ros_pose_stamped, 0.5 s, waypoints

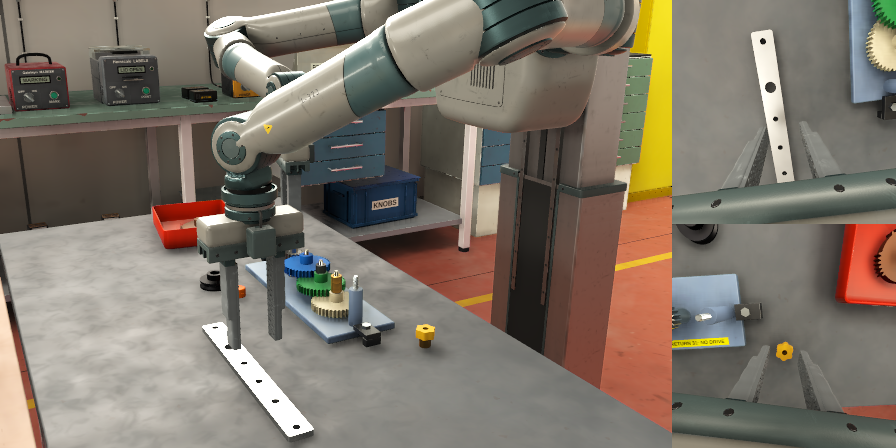R 410 -178 854, 0 0 -100, -20 -98 0, 43. L 652 244 854, 0 0 -100, -100 -1 0, 47. Base. Camera 958 1064 1286, -44 -84 -30, -89 46 0
right_pose: {position: {x: 0.4098, y: -0.1778, z: 0.8542}, orientation: {x: -0.995, y: 0.102, z: -0.001, w: 0.000}}
right_gripper: {position: 0.0428}
left_pose: {position: {x: 0.6515, y: 0.2439, z: 0.8544}, orientation: {x: 0.709, y: -0.705, z: 0.000, w: 0.002}}
left_gripper: {position: 0.0468}
base: {forward: 0.0000, left: 0.0000, turn_left: 0.000}

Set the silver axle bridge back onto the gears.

right_pose: {position: {x: 0.4099, y: -0.1778, z: 0.8542}, orientation: {x: -0.995, y: 0.102, z: -0.001, w: 0.001}}
left_pose: {position: {x: 0.6636, y: 0.2585, z: 0.8353}, orientation: {x: 0.709, y: -0.705, z: 0.001, w: -0.002}}
base: {forward: 0.0001, left: 0.0001, turn_left: 0.000}
